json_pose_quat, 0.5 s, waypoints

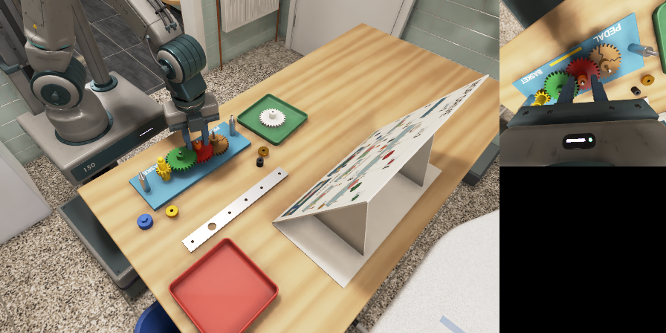R 449 124 67, 0 2 -100, 45 89 1, 30. Base. Camera 885 -177 617, -41 47 -78, 74 68 1
{"arm": {"position": [0.449, 0.124, 0.067], "rotation": [0.004, -0.230, -0.973, -0.007], "gripper": 0.030}, "base": [0.000, 0.000, 0.000]}

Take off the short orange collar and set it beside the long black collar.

{"arm": {"position": [0.449, 0.124, 0.065], "gripper": 0.000}}
